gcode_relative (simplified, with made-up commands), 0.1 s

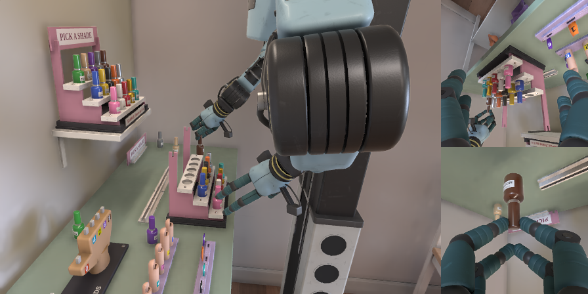R 266 -321 155, 56 -40 -73, 58 82 0, 8, tips 18 -12 130, 19 12 130, -19 5 128, -19 -6 128. L 93 76 153, 42 -49 -77, 76 65 0, 112, tips 19 66 131, 19 -66 131, -19 -66 131, -19 66 131. Base. Camera 127 686 511, 5 -93 -37, -100 -8 6

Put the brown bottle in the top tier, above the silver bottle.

T1 G91 G1 X-2.9 Y22.4 Z13.6 A-0.5 B-0.4 C-1.4 S0.0
